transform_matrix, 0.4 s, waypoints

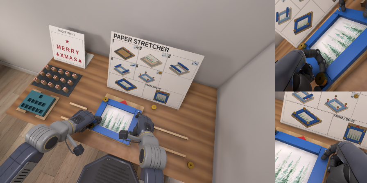R 407 -59 846, 1 43 -90, 100 -3 0, 44, tips 16 7 123, 15 89 124, 6 43 74, -10 40 66, -22 39 59. L 338 129 832, 0 0 -100, -97 25 0, 10, tips 4 -29 106, 30 -63 108, 7 -45 70, -10 -41 62, -22 -40 56. Base. Camera 261 -104 1470, 45 12 -88, 33 -94 4
right matrix: 0.024 1.000 0.013 0.407 0.902 -0.028 0.430 -0.059 0.430 0.001 -0.903 0.846; gripper: 0.044; thumb: 0.016 0.007 0.123; index: 0.015 0.089 0.124; middle: 0.006 0.043 0.074; ring: -0.010 0.040 0.066; little: -0.022 0.039 0.059
left matrix: -0.248 -0.969 -0.001 0.338 -0.969 0.248 0.000 0.129 0.000 0.001 -1.000 0.832; gripper: 0.010; thumb: 0.004 -0.029 0.106; index: 0.030 -0.063 0.108; middle: 0.007 -0.045 0.070; ring: -0.010 -0.041 0.062; little: -0.022 -0.040 0.056
base: 0.000 0.000 0.000

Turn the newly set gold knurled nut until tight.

right matrix: 0.029 1.000 -0.008 0.403 0.905 -0.023 0.425 -0.059 0.424 -0.019 -0.905 0.838; gripper: 0.042; thumb: 0.014 0.008 0.123; index: 0.014 0.087 0.124; middle: 0.006 0.043 0.075; little: -0.022 0.039 0.060
left matrix: -0.248 -0.969 -0.002 0.338 -0.969 0.248 -0.001 0.129 0.002 0.002 -1.000 0.832; gripper: 0.015; thumb: 0.019 -0.027 0.106; index: 0.017 -0.067 0.108; middle: 0.007 -0.045 0.069; little: -0.021 -0.041 0.055
